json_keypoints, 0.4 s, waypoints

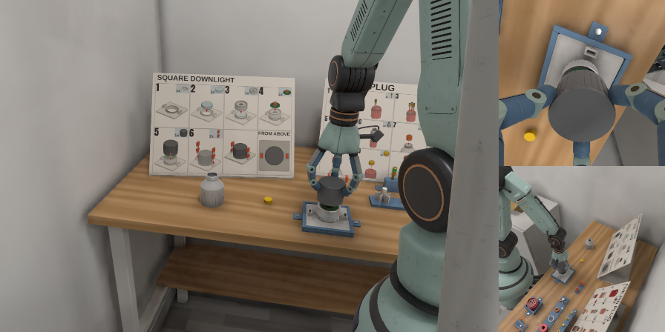R 214 -172 104, 0 0 -100, -33 94 0, 55, tips 0 -35 146, 31 18 146, -32 18 146. Base. Camera -69 547 497, 53 -73 -43, -79 -61 5
{"arm": {"points": [214.0, -172.2, 223.5, 226.5, -207.6, 103.5, 201.5, -136.5, 103.6], "thumb": [0.0, -35.1, 146.4], "index": [30.7, 18.3, 146.0], "middle": [-31.6, 17.9, 146.2]}, "base": [0.0, 0.0, 0.000]}

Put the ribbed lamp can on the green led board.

{"arm": {"points": [214.9, -174.9, 217.8, 224.9, -203.5, 97.8, 204.8, -146.1, 97.8], "thumb": [0.0, -22.6, 143.0], "index": [15.2, 9.2, 140.2], "middle": [-14.6, 8.9, 141.2]}}
